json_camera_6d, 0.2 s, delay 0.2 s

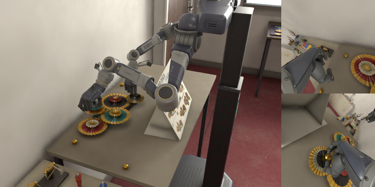R -40 7 1717, -1 86 50, -6 50 -86, 10, tips 15 29 106, 23 64 108, 7 43 68, -10 40 60, -21 39 55. L -229 77 1320, 1 86 50, 83 -29 48, 19, tips 16 -23 107, 17 -71 108, 6 -43 74, -10 -40 66, -21 -39 59. Base. Camera 1735, 0 -86 -50
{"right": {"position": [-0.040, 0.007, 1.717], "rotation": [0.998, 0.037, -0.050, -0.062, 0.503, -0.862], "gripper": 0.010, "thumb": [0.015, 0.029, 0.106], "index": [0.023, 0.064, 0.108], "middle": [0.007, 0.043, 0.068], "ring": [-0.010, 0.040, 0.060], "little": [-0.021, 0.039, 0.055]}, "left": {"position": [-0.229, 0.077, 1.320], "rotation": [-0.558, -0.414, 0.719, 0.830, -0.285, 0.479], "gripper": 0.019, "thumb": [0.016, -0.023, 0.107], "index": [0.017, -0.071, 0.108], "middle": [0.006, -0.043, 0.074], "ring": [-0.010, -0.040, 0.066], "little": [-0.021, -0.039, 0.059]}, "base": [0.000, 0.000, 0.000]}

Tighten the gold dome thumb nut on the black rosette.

{"right": {"position": [-0.038, 0.007, 1.719], "rotation": [0.821, 0.292, -0.490, -0.571, 0.415, -0.709], "gripper": 0.000, "thumb": [0.019, 0.046, 0.098], "index": [0.021, 0.046, 0.098], "middle": [0.007, 0.043, 0.065], "ring": [-0.010, 0.041, 0.058], "little": [-0.021, 0.040, 0.052]}, "left": {"position": [-0.229, 0.077, 1.319], "rotation": [-0.558, -0.414, 0.719, 0.830, -0.284, 0.480], "gripper": 0.019, "thumb": [0.016, -0.023, 0.107], "index": [0.017, -0.072, 0.108], "middle": [0.006, -0.044, 0.073], "ring": [-0.010, -0.040, 0.066], "little": [-0.021, -0.039, 0.059]}, "base": [0.000, 0.000, 0.000]}
